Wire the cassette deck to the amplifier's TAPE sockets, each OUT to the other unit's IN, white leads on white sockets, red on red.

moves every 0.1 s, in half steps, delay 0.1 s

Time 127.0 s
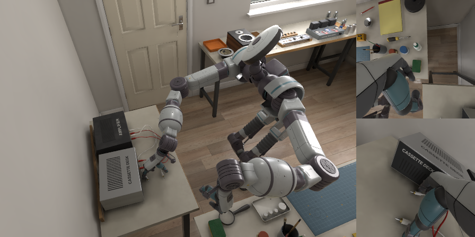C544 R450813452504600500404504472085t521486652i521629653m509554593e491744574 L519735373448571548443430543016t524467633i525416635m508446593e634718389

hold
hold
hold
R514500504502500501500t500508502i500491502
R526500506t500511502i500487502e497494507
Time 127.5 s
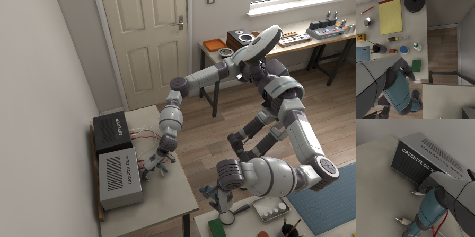C544 R450813452504600500404504472085t521486652i521629653m509554593e491744574 L519735373448571548443430543016t524467633i525416635m508446593e634718389

R534500508t500513501i500486501e496494509
R533500509t500511500i500489500
R533502509t500509499i500490500
R533500509t500509500i500490498
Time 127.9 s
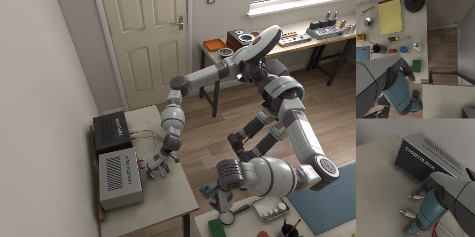C544 R455813453503600501404503472062t521501654i521613654m509554593e490744575 L519735373448571548443430543016t524467633i525416635m508446593e634718389

R531496509t500508499i501488492
R527490507t501510493i502489486
R516476504t502511486i503491484
R506464500t502510483i502492489e495476502
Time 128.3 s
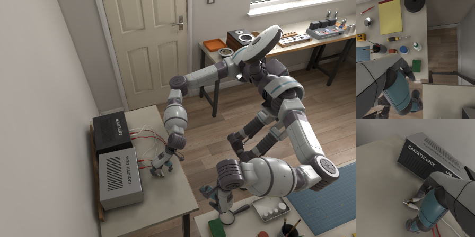C544 R462812455503600501404503472042t522513651i523597646m509554593e489744578 L519735373448571548443430543016t524467633i525416635m508446593e634718389

R497458501t501506487i501491495e494470500
R496460500500498500500t500507493i501490499
R493474501499494502500t500508498i501495500
R488488502499490502500t500510499i500496500
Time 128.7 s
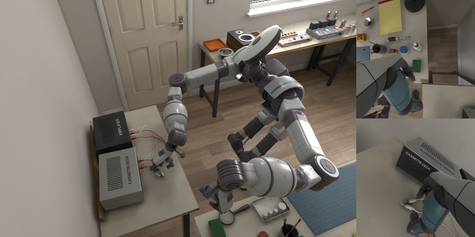C544 R462805455503600501404503472025t524524634i525585635m509554593e488740578 L519735373448571548443430543016t524467633i525416635m508446593e634718389

R486498503499486502500i500498500
R483500504499486502500t500502500
R486502503499486502500t500501500
R483502504499488502500t500502500
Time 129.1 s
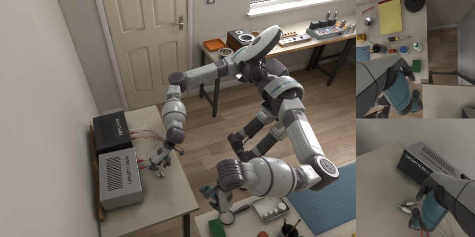C544 R459803456501600501407502464014t524534633i526582635m509554593e488739581 L519735373448571548443430543016t524467633i525416635m508446593e634718389

R485500505499488502500t501501499i501496499m500500499
R483500504497488501500t501500500i500499500m499500500
R486500503497486501500t500501500m500500501
R486502503497486501500t500501500m500500501
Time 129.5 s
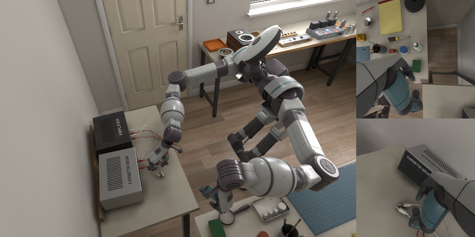C544 R456803457500600500410500456012t524535633i526579635m508554592e487739584 L519735373448571548443430543016t524467633i525416635m508446593e634718389

R486500503499486502500i500501500
R483502504499488502500e496494514
R484500502499488502500
R486502503497488501500
